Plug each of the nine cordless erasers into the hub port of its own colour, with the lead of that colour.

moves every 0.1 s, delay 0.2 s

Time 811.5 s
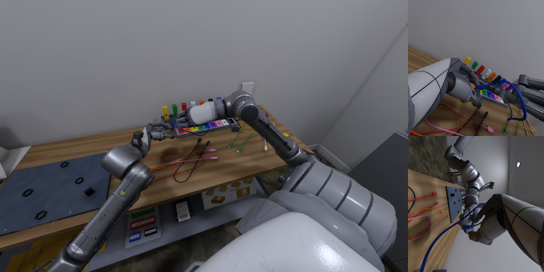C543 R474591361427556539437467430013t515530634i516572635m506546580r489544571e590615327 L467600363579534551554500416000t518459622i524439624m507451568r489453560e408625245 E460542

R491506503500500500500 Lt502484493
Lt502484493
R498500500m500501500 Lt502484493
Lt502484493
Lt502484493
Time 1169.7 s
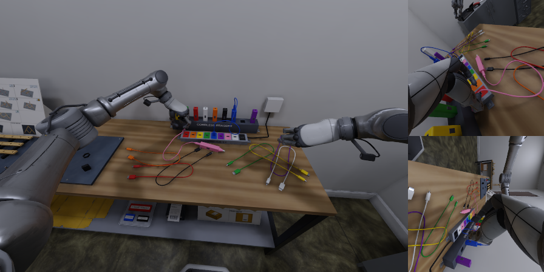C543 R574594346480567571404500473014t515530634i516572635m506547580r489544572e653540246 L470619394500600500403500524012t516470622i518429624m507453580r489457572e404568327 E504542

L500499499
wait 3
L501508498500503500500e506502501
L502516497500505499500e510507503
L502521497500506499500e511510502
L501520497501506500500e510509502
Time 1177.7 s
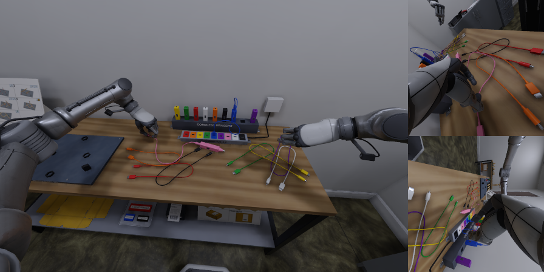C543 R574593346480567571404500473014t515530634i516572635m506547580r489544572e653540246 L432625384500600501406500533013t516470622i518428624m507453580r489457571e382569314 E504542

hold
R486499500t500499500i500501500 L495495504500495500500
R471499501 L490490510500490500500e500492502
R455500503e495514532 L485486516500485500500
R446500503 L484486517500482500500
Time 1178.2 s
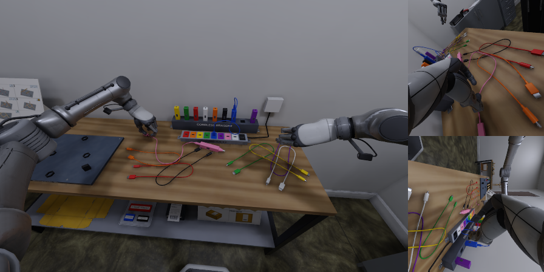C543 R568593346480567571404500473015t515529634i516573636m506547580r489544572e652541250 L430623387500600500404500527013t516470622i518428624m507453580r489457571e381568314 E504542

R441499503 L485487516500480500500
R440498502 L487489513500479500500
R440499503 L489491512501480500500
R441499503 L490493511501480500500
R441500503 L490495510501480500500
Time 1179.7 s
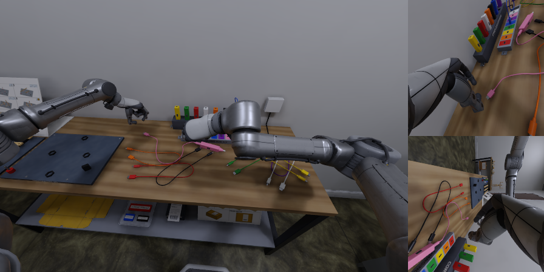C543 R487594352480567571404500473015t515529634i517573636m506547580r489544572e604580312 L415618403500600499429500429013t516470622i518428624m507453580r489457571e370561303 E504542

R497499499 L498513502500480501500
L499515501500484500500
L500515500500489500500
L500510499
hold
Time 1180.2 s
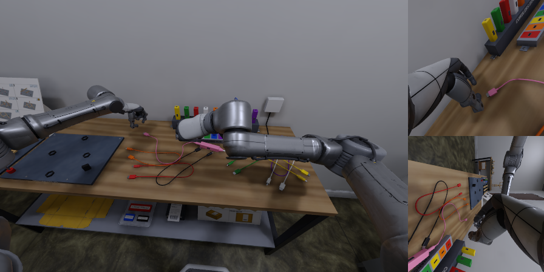C543 R484594352480567571404500473015t515529634i517573636m506547580r489544572e601581314 L414625404500600499454499411013t516470622i518428624m507453580r489457571e369565301 E504542

L501499499501500500500
hold
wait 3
R502499499 L501498499
R503499499 L502498498
hold
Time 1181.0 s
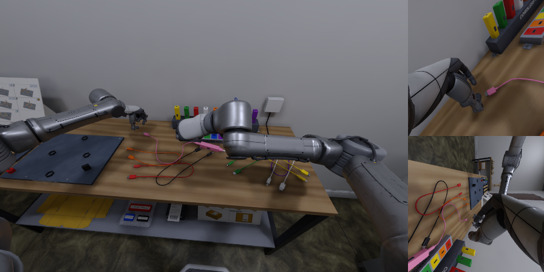C543 R484594352480567571404500473015t515529634i517573636m506547580r489544572e601580314 L414627405500600500455500411013t516470622i518428624m507453580r489457571e369565301 E504542

R502500499
hold
hold
L506511497
L510523494500499501500e505510504
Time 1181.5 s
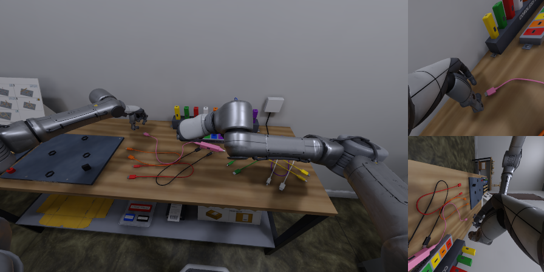C543 R485594353480567571404500473015t515529634i517573636m506547580r489544572e602581313 L414626404500600500455500411013t516470622i518428624m507453580r489457571e369565301 E504542

L509528494e505514502
L504522497e505513502
L501517499
L500510499
L500505499
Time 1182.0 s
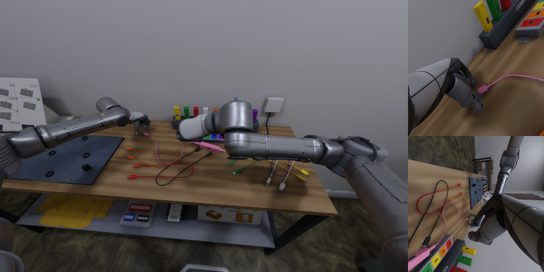C543 R485594353480567571404500473015t515529634i517573636m506547580r489544572e602581313 L417637403499600500455499410013t516470622i518428624m507453580r489457571e370571301 E504542

L501502499
hold
hold
Lt500497500i500503500
Lt501496500i501504500
Lt501496500
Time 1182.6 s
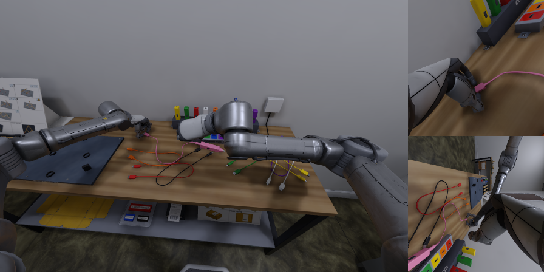C543 R485594353480567571404500473015t515529634i517573636m506547580r489544572e602581313 L417640403499600500455500410012t516470622i518429623m507453580r489457571e370572301 E504542

Lt501496500i501504501
Lt501496500i500504501
Lt501496501i500504501
Lt500498499i500502499
Lt500493497i501508496m500500498r500500498
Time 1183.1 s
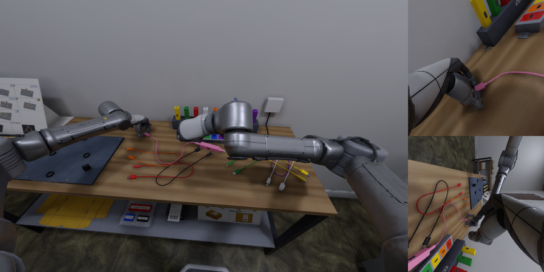C543 R485594353480567571404500473015t515529634i517573636m506547580r489544572e601581313 L417640403499600500455500410004t517464623i519434624m507453580r489457571e370572301 E504542

Lt501487494i502513493m500500496r500500497
Lt501486495i502514494r500500497
L501496498t501486495m500500497r500500497
L501490498t501486495m500500497r500500497
L502481497t501486496m500500497r500500497
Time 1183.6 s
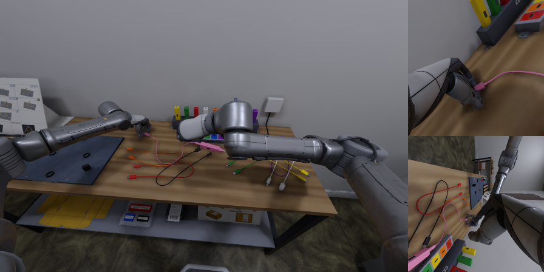C543 R485594353480567571404500473015t515529634i517573636m506547580r489544572e602581313 L417640403499600500455500410002t518463621i519436623m507453576r489456567e370572301 E504542

L504472495t501486496m500500497r500499497
L506468493498501496500t501486495m500500497r500499497
L506469491495504490500t501486495m500500497r500499497
L506473490492507486500t501487495i503514493m500500497
L507476489490509484500t501487495m500499498r500499498
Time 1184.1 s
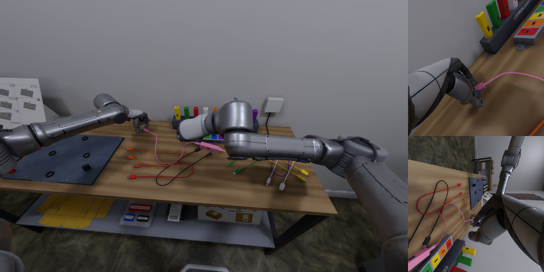C543 R485594353480567571404500473015t515529634i517573636m506547580r489544572e602581313 L419628401505600497454500411002t518463622i519435623m507453571r489455562e368566300 E504542

L509479488490509483500t501487495
L510481488489508484500t501487495m500498499r500498499
R499497496501500500500 L511483487489508484500t501487495m500499499
R494495493501499500500 L512484486488509484500t501487495
R489493490502498501500 L512485484488509485500t501487495
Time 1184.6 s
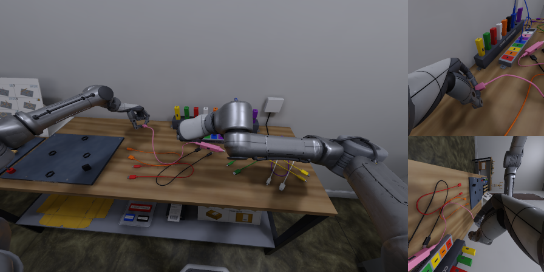C543 R485594352480567571404500473015t515529634i517573636m506547580r489544572e601581313 L424617394530593478441500419003t518463621i520435623m507451568r489453560e369564302 E504542

R485492487502498501500 L512486484487508485500t501487495
R482491485503497501500 L514487483487508486500t501487495
R481491485504496502500 L515488482487508486500t501487495
R480492487504495502500 L516489480486509487500t501487495
R480494489505495502500 L518490479486509487500t501487496
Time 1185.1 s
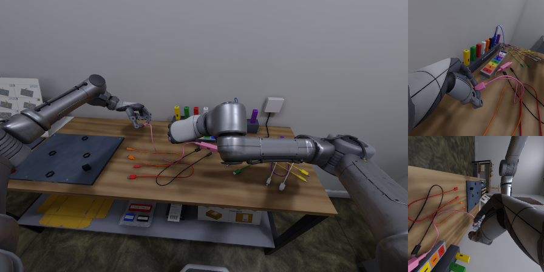C543 R476590346476563573405500468015t515529634i517573636m506547580r489544572e595582316 L431610385547575454430500428003t518463621i520435623m507451568r489453560e374568306 E504542

R480495491505494503500 L519490477486508487500t501487496e512509511
R482497494506494503500 L521490475485508488500t501487495e510509507
R484499498506494503500 L523490472485508489500t501487495e508509506
R485501502506493503500 L526491470484508489500t501487495
R486504505506493503500 L525492469485508490500t501487495
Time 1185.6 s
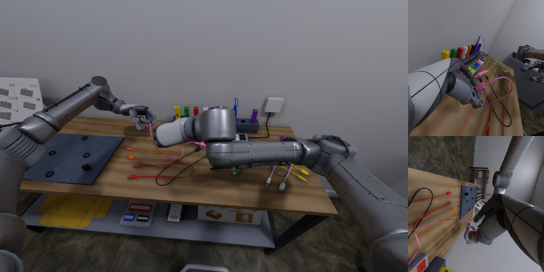C543 R466588343466555576409499459015t515529634i517573636m506547580r489544572e588584318 L441604373552550431420500440003t518463621i520435623m507451568r489453560e377572308 E504542

R487506509506494503500 L523494471488507492500t501487495e505520498
R487507512506494502500 L520494476491505494500t501487496e504521496
R487509515504495502500 L516496481493503496500t501487496e503519496
R488509515503497501500 L510497487495502497500t501487495e504514499
R491508513 L505499494t501487495
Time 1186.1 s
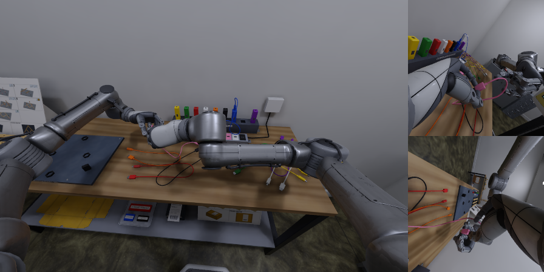C543 R457591350455546576414500449015t515529634i517573636m506547580r489544572e585586318 L452600359549527417414499449003t518463622i520435623m507451568r489453560e378580306 E504542

R494505510 Lt501487495
R496505508 Lt501487495
R497503505 Lt501487496
R498502504 Lt501487496
Lt501487496
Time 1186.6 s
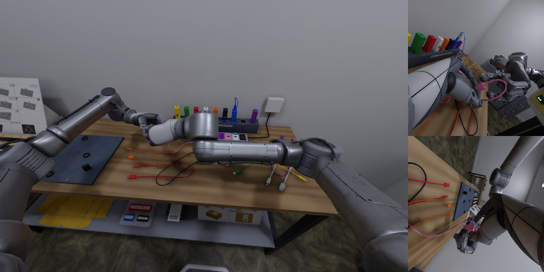C543 R454594355455546577414501449015t515529634i517573636m506547580r489544572e582587318 L452600358549526417414500449003t518463621i520435623m507451568r489453560e378582306 E504542

R501500500 Lt501487495
Lt501485495
Lt501485495
Lt501485495
R499499501501502500500t501504500i500496500 Lt501485495i502515493
R497497503504505499500t501506500i500495500 Lt501485495
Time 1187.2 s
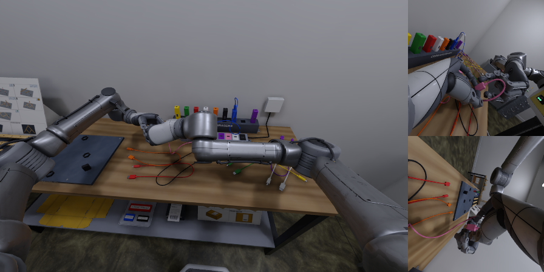C543 R454595355455546577414501449015t515529634i517573636m506547580r489544572e582587318 L452600358549526417414500449003t518462622i520435623m507451568r489453560e378582306 E504542

R497497503505506499500i500495500 Lt501485495
Rt501505500i500494500 Lt501485495
Rt501504500i500494500 Lt501485495
Rt501504500i501494500 Lt501485494
Rt501508497i502491497r500500499 Lt501485494
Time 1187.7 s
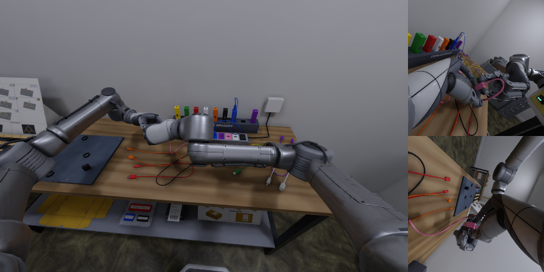C543 R453594357460542581411504454005t516535635i517566636m506547580r489544572e578590318 L452600358549526417414500449003t518462622i519435623m507451568r489453560e378582306 E504542

R500499499t503523492i504477491m500500497r500500497 Lt501485495
Rt504535485i506465483 Lt501485495
Rt505538483i507463481m500500497r500500497 Lt501485495
Rt505537483m500500497r500500497 Lt501485494
Rt505537483m500500497r500500497 Lt501485494
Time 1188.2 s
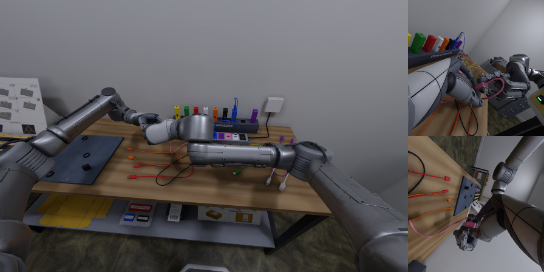C543 R453594357460542581411504454002t516537634i518563636m506547577r489544569e578590318 L452600358549526417414500449003t518462622i519435623m507451568r489453560e378582306 E504542

Rt505538482m500500497r500500497 Lt501485495
Rt505538482m500500497r500501497 Lt501485495
Rt504534485i506468484r500500499 Lt501485495
Rt502520492i503482492m500500502r500500502 Lt501485495
Rt500502498i500499498m500501504r500499506 Lt501485495
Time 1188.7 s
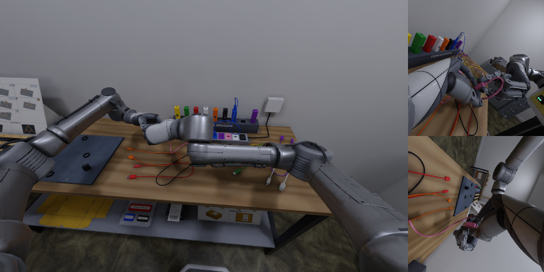C543 R453594357460542581411504454002t516537635i517563636m507548573r489544564e578590318 L452600358549526417414500449003t518462622i519435623m507451568r489453560e378582306 E504542

Rt499495500i499506500m500499507r500499506 Lt501485494
Ri499506500m500499504r500500505 Lt501485494
Rt499496500i499505500m500499503 Lt501485494
Rt500499500i500502500r500500501 Lt501485495
Lt501485495
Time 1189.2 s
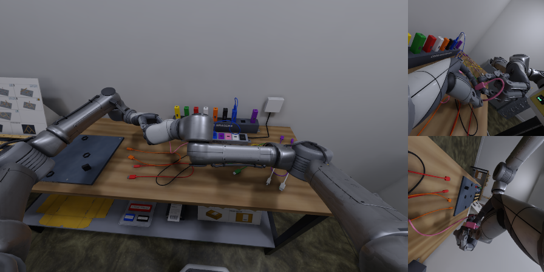C543 R453594357460542581411504454009t516532634i516568635m507547579r489543572e578590318 L452600358549526417414500449003t518462622i519435623m507451568r489453560e378582306 E504542

Rr500500499 Lt501485495
Lt501485494
Lt501485494
R502498498 Lt501485494
R502498497 Lt501485495
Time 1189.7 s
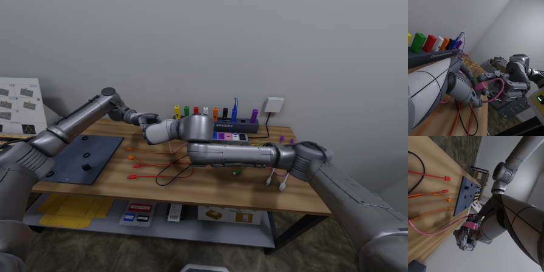C543 R453594357460542581411504454010t515532634i517569635m507547580r489544571e578590318 L452600358549526417414500449003t518462622i519435623m507451568r489453560e378582306 E504542

Lt501485495
Lt501485495
Lt501485495
Lt501485494
Rt501503500i500497500 Lt501485494
Rt501505500i500496500 Lt501485494
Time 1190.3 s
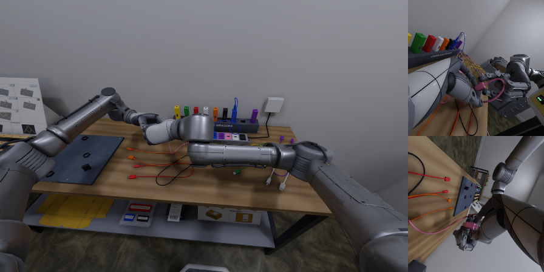C543 R453594356460542581411504454010t515532634i517569635m507547580r489544571e578590318 L452600358549526417414500449003t518462622i519435623m507451568r489453560e378582306 E504542

Ri500496500 Lt501485495
Rt500502500i500496500 Lt501485495
Ri500499500 Lt501485495
Rt502521493i503480493m500500498r500500499 Lt501485495
Rt505540481i508462480m500500496r500500497 Lt501485494
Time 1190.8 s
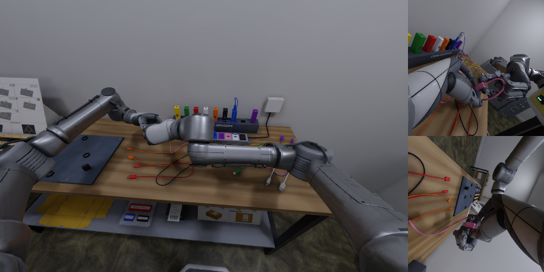C543 R453594356460542581411504454005t516535635i517566636m507547580r489544571e578590318 L452600358549526417414500449003t518462622i519435623m507451568r489453560e378582306 E504542

Rt508551468i511452467r500500497 Lt501485494
Rt508550469m500500497r500500497 Lt501485494
Rt508550469m500500497r500500497 Lt501485495
Rt507548470m500500497r500500497 Lt501485495
Rt507547470m500500497r500501497 Lt501485495
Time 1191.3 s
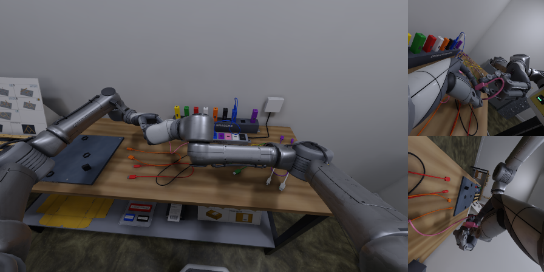C543 R453594357460542581411504454000t517540633i517566635m507547575r489544567e578590318 L452600358549526417414500449003t518463622i520436623m507451568r489453560e378582306 E504542

Rt507547470m500500497r500501497 Lt501484494
Rt507547470m500500497r500501497 Lt501484494
Rt507547470m500500497r500501497 Lt501484494
Rt507547470m500500497r500501497 Lt501484495
Rt507547470m500501497 Lt501484495
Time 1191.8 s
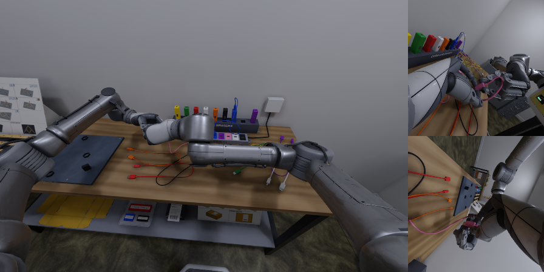C543 R453594357460542581411504454000t517540633i517566635m507547571r489545563e578590318 L452600358549526417414500449003t517463622i520436623m507451568r489453560e378582306 E504542

Rt507547470 Lt501484494
Rt507547470m500501499 Lt501484494
Rt507547470 Lt501484494
Rt507547470 Lt501484494
Rt507547470 Lt501486495i501513494m500500501r500501501
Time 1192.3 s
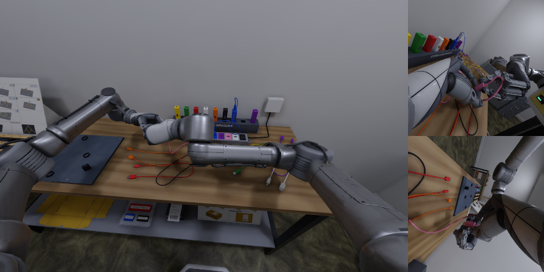C543 R453594357460542581411504454001t517540633i517566635m507549568r489546561e578590318 L452600358549526417414500449003t517463622i520436623m507451568r489453560e378582306 E504542

Rt507547470 Lt500495498i500505497m500501505r500502504
Rt507547470 Lt499504500i499495500m499499508r500501506
Rt507546470 Lt499507500i499492500m499501510r500503508
Rt507546471 Lt499507500i499491500m500501507r500502507
Rt507544471 Lt499505500i499496500m500501504
Rt506542472i512446466
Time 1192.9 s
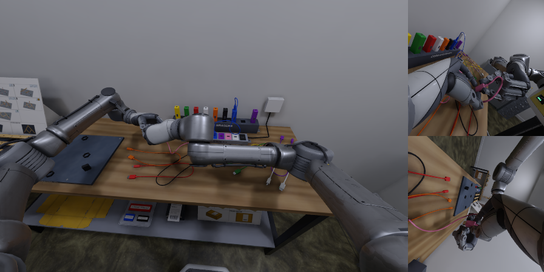C543 R453594356460542581411504454000t518544632i517570636m507549568r489546561e578590318 L452600358549526417414500449012t516469622i518430623m506452578r489456568e378582306 E504542

Rt506540473 Lm500500501
Rt506539474 L498497502
Rt506539474 L493495509t500499500
Rt506539474 L484491511t500498500
Rt506538474 L475488507
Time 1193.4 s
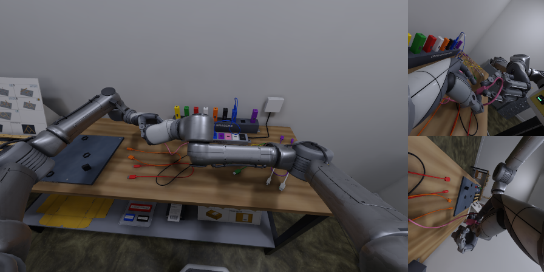C543 R453594356460542581411504454000t518547631i516573636m507549568r489546561e578590318 L451600359549526417414500449017t516473622i518427623m507453580r489457571e379581307 E504542

R507499498t505538474 L473488498
R518498495499502500500t505538474 L479490490t500499500
R532499498497505500500t505537474 L489494488
R544503505495508500500t505537474 L497497492
R550507512495509500500t505537474e536505485
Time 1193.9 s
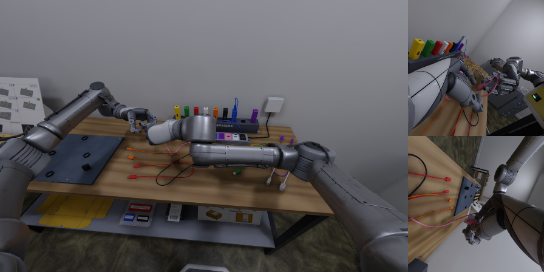C543 R458594355461543581410503456000t519549631i516574636m507549568r489546561e584591316 L441596360549526417414500449015t516471622i518427623m507453580r489457571e376578304 E504542

R551510516494509500500t505536475
R549510518494509500500t505536475
R548511518495510500500t505536475r500501499
R548512519495510500500t505536475
R548513521495509500500t505536475
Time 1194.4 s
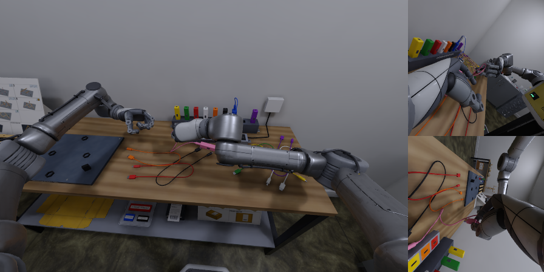C543 R485599364475552582404499472000t519550630i515575636m507549568r489546560e602592308 L440596359549526417414500449015t516471622i518427623m507453580r489457571e375578304 E504542

R548514522495509500500t505535475
R547515522495509500500t505535475
R545516522495509500500t505535476
R545517524495509500500t504535476
R544518525494509500500t504535476
